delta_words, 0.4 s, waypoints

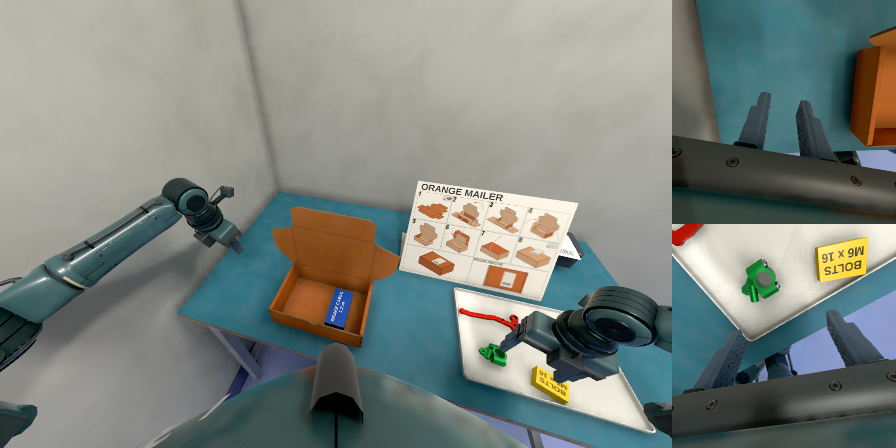R 398 511 154, 1 100 3, 81 1 -58, 83. L -281 457 417, 7 97 25, 86 6 -51, 28. Base. Head 0 42. Camera 630, 0 67 74, 100 0 0

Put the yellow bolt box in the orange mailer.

R right 71 near 31 tipnear 2 cw 3 tipleft 1 L right 0 B500500500 E501500
